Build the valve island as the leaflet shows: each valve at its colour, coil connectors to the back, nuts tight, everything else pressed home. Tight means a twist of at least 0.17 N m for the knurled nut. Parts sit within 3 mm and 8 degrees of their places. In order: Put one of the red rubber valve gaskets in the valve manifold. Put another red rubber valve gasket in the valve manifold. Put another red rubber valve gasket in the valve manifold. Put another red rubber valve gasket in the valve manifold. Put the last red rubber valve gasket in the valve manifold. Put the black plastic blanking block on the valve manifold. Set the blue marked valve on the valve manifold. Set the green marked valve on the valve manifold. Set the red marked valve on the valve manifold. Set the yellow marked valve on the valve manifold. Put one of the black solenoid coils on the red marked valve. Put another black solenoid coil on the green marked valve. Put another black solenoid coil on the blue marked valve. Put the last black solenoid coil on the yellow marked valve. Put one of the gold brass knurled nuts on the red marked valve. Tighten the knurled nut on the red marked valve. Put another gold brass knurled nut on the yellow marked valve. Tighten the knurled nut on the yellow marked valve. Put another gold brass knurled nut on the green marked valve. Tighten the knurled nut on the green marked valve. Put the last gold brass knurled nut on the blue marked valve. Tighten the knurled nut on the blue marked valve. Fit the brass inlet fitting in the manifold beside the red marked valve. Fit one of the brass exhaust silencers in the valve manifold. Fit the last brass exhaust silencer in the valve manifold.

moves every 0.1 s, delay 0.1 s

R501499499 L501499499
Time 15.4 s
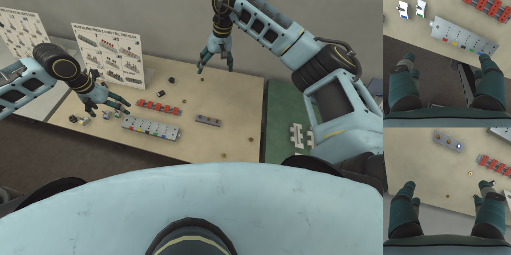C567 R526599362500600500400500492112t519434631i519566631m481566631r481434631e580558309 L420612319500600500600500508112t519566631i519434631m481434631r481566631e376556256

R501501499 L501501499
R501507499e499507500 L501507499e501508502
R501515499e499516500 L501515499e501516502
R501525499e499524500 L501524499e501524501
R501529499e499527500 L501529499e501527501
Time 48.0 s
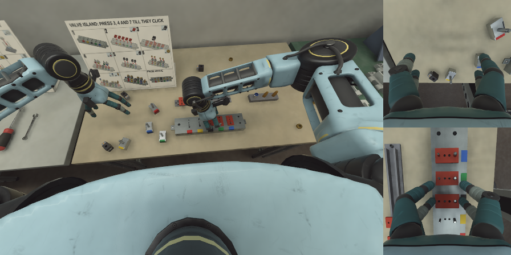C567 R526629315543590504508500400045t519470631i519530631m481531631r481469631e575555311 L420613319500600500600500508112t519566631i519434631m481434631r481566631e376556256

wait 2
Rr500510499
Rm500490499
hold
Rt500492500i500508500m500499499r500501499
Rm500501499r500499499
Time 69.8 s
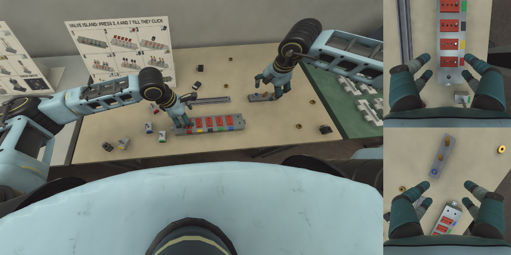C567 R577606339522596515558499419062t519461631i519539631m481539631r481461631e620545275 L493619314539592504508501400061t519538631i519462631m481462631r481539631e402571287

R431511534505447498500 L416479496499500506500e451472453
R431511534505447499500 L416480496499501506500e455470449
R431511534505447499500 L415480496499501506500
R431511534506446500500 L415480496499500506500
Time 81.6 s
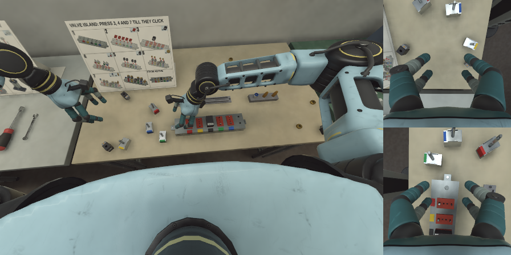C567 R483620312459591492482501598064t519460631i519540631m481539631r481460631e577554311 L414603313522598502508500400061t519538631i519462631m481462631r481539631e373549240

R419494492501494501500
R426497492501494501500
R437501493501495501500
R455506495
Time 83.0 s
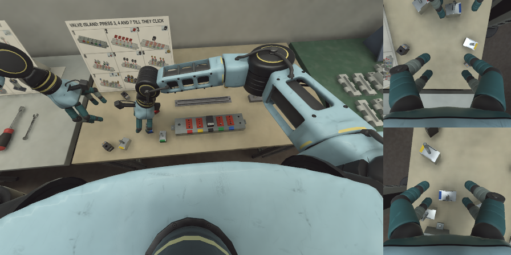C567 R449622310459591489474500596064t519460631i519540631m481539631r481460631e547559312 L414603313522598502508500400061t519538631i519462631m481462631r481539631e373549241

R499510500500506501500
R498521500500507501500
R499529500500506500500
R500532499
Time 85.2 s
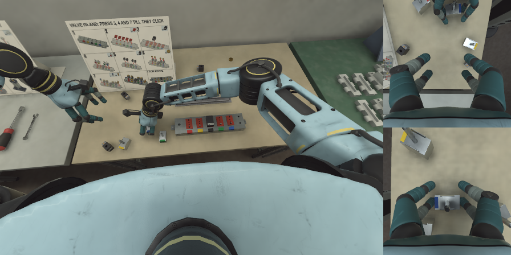C567 R448636310458590492481500598038t519472631i519526631m481531631r481469631e545566310 L414603313522598502508500400061t519538631i519462631m481462631r481539631e373549241

Rt500498501i500504501m500497500r500503500
Ri500507502m500496500r500503500
Rr500504500
Rm500494500r500505500
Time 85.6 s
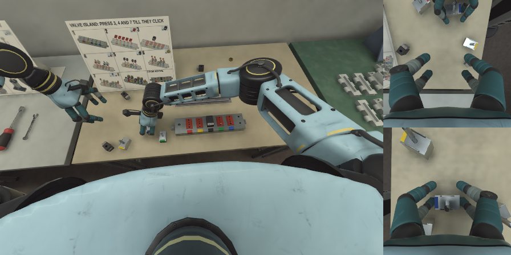C567 R448636310458590492481500598038t519472631i519526631m481532631r481469631e545566310 L414603313522598502508500400061t519538631i519462631m481462631r481539631e373549241

Rr500506499
Rm500493500
Rr500507499
R502495499m500492499r500508499
R503486499m500491499
R511472500500501500500r500509499
R525458501m500490498
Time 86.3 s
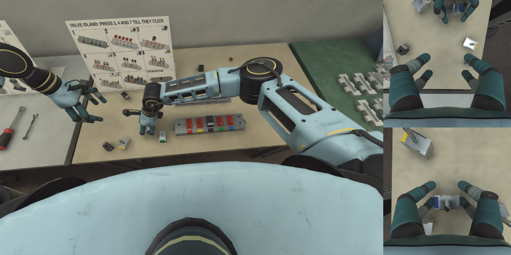C567 R448634310458590492481500598040t519472631i519527631m481531632r481469632e546564310 L414603313522598502508500400061t519538631i519462631m481462631r481539631e373549240

R544453503500502500500m500490498r500510498e545471511
R561457504m500489498e561469509
R574467505500502500500r500511498e574476502
R582477505500502500500m500489497r500512498e578481494
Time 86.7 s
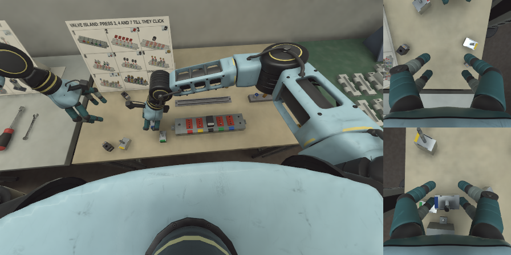C567 R461621311457590493483500599040t519472631i519528631m481531632r481469632e563555313 L414603313522597502508500400061t519538631i519462631m481462631r481539631e373549241

R585485505m500488497r500512497
R587492505499503499500r500513497
R587497505m500487497
R588500505499503499500r500514497
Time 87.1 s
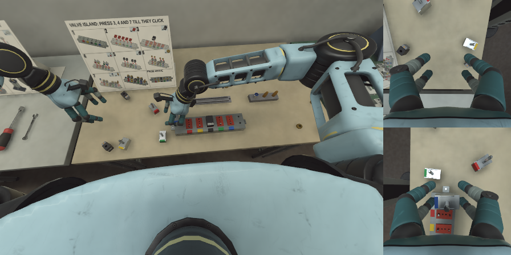C567 R484616313457590494485499599040t519472631i519528631m481531631r481469631e583552309 L414602313522597502508500400061t519538631i519462631m481462631r481539631e373549240

R588502505m500486497
R588502505500503499500r500515497
R587503505m500485496
R586503505500503499500
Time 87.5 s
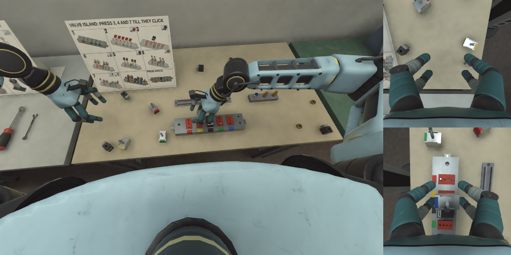C567 R511616315457590495489500599040t519472631i519528631m481531631r481469631e606551295 L414602313522597502508500400061t519538631i519462631m481462631r481539631e373549240

R578506504499502499500r500516496
R567511504499502499500m500484496
R548515502r500517496
R529517501m500483496
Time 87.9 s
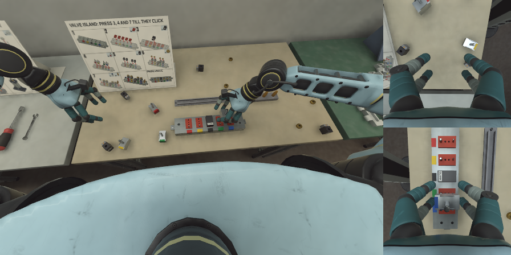C567 R535618316456590497491500600040t519472631i519528631m481530631r481469631e620551276 L414602313522598502508500400061t519538631i519462631m481462631r481539631e373549241

R514514500r500518496
hold
Rm500482496r500519495
hold
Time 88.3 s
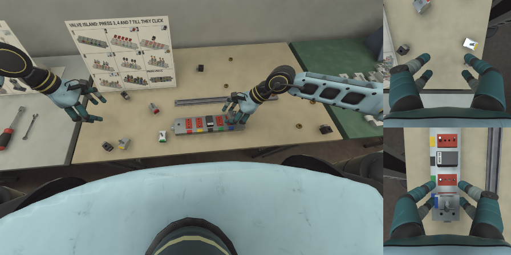C567 R542623317457590496492500600040t519472631i519528631m481530631r481469631e622552271 L414602313522598502508500400061t519538631i519462631m481462631r481539631e373549241

Rm500481495r500520495
hold
Rm500480495
Rr500521495
Rr500521494
Rm500479495
Rr500522494
Rm500478495
Rm500478494r500523494
Rm500477494
hold
R500500499r500524493
Rm500476494
Rm500476493
Rm500475493r500525493
R500499499
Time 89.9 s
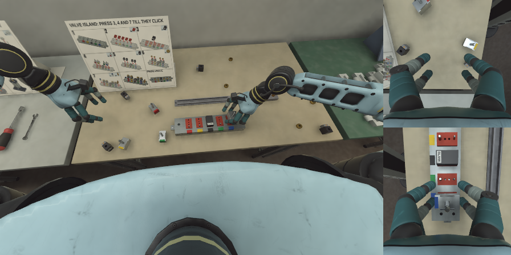C567 R542623317457590496492500600040t519472631i519528631m481530631r481470631e622552271 L414602313522598502508500400061t519538631i519462631m481462631r481539631e373549241

hold
Rm500474493
Rm500474492r500526492
R499501499
R499503499500501500500m500473492r500527492
R499505499
R500507499
R500507499m500472491r500528491
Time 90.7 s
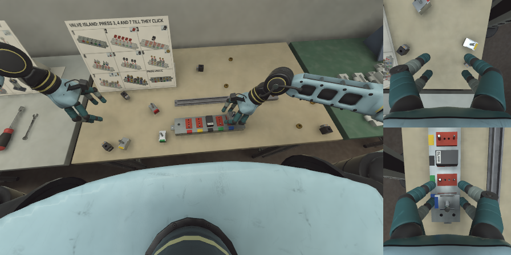C567 R542624317457590496493500600040t519472631i519528631m481530631r481470631e622552272 L414602313522598502508500400061t519538631i519462631m481462631r481539631e373549241

R500507499e499497504
R500507499e498499504
R501506499m500471491r500529491e499500502
R501506499e500501501
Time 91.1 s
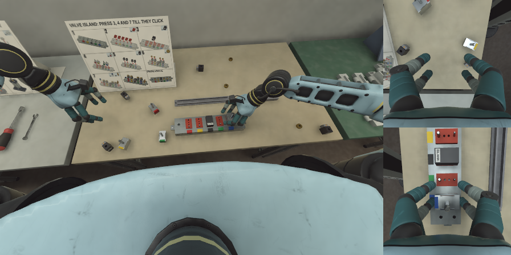C567 R542627317457590497493500600040t519472631i519528631m481530631r481470631e622552273 L414602313522598502508500400061t519538631i519462631m481462631r481539631e373549241

R501505499m500470490
Rr500530490
hold
R500504499
Rm500469490
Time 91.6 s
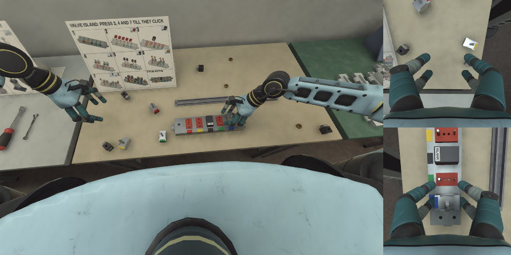C567 R542627317458590497493500600040t519472631i519528631m481530631r481470631e622553273 L414603313522598502508500400061t519538631i519462631m481462631r481539631e373549241

Rr500531490
Rm500469489
Rt500494500i500507500m500474492r500526492
R501502499t500487500i500514500m500482495r500517495
R501500499m500484496r500515496
R501499499t500492500m500486496r500513497
Rm500488497r500512497
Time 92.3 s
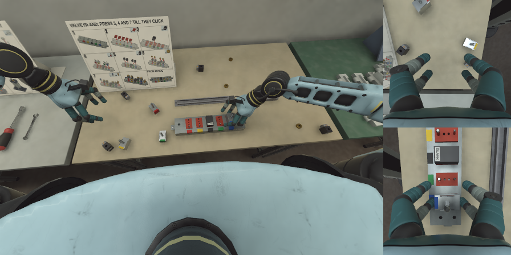C567 R542627317458591497493500600060t519462631i519538631m481530631r481470631e622552273 L414603313522598502508500400061t519538631i519462631m481462631r481539631e373549241

Rm500490497r500510498
Rm500492498r500508498
Rm500494499r500506499
Rm500496499r500504499
Rm500498499r500502499
Rm500500499r500500499
Rm500501500r500498500
Rm500503501r500496501
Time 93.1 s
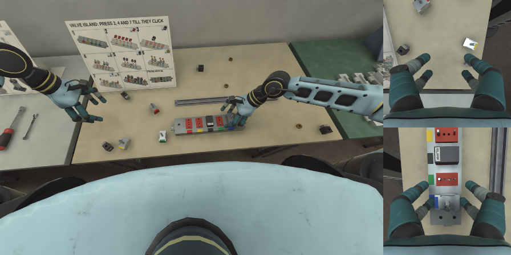C567 R542627317457590497493500600066t519459631i519541631m481533630r481467631e622552273 L414603313522598502508500400061t519538631i519462631m481462631r481539631e373549241

Rm500504501r500495501
Rm500506501r500493501
Rm500507500r500493500
hold
hold
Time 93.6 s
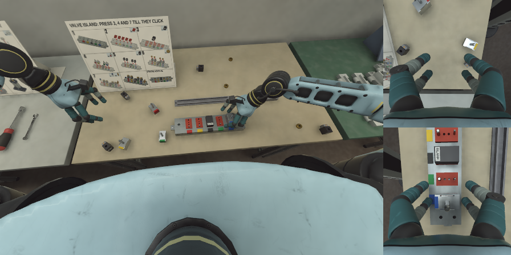C567 R542627317457590497493500600066t519459631i519541631m481540631r481460631e622552273 L414603313522598502508500400061t519538631i519462631m481462631r481539631e373549241

hold
R500492499i500499500m500499500r500501500
R497483498t500504500i500493500m500493500r500507500
R483475495t500500499i500499500m500499500r500501500
R464473491t500504500i500494500m500494500r500506500
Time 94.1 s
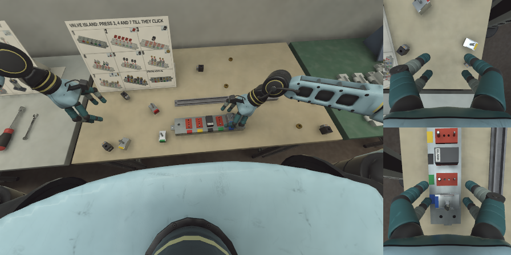C567 R542625317457590497493500600062t519460631i519538631m481538631r481462631e622552272 L414603313522598502508500400061t519538631i519462631m481462631r481539631e373549241

R445479486t500499500i500502500m500502500r500498500
R431488483500499500500t500500501e468499551
R424494481t500499500e458499558
R421497480
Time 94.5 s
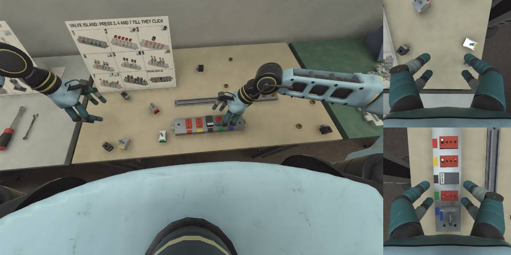C567 R528619314458591497493500600061t519461631i519538631m481538631r481462631e617552281 L414603313522598502508500400061t519538631i519462631m481462631r481539631e373549241

R421497479
R420497478
R420498478500499501500
R420498479
